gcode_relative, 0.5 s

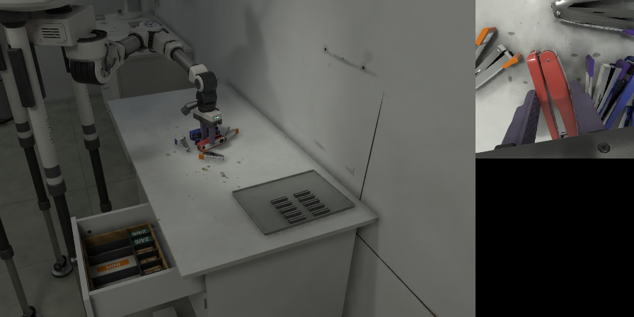R 595 110 178, 0 0 -100, -73 68 1, 35. Base. Camera 843 -1331 942, -8 86 -50, 100 9 0

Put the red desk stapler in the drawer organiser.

G91 G1 X-6.2 Y-55.1 Z44.0 A5.1 B8.1 C3.7 S31.8
